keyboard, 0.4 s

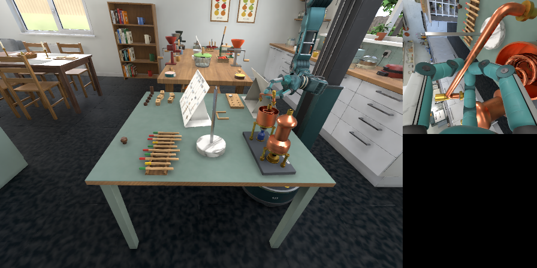R 339 302 787, -87 46 -16, 49 82 -31, 4, tips 0 -19 151, 5 3 147, -6 3 147. Base. Camera 594, 2 57 82, 100 -4 0

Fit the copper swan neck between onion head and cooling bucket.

> d30 r25 s65 i1 j11 z6
